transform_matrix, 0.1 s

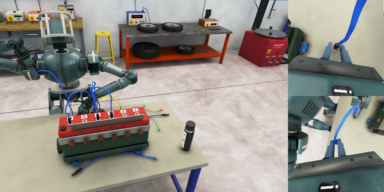R 265 -145 378, -13 21 -97, 87 49 -1, 11. L 359 37 52, 17 -66 -73, -97 2 -25, 27. Base. Camera 1485 161 954, -80 26 -54, 28 96 5
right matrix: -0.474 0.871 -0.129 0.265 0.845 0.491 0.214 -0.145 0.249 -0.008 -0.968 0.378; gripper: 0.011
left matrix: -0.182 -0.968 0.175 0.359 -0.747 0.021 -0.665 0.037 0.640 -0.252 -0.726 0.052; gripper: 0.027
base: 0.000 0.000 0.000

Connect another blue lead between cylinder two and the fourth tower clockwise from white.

right matrix: -0.474 0.871 -0.129 0.265 0.844 0.491 0.215 -0.145 0.251 -0.007 -0.968 0.378; gripper: 0.000
left matrix: -0.183 -0.967 0.176 0.360 -0.746 0.021 -0.665 0.032 0.640 -0.253 -0.726 0.047
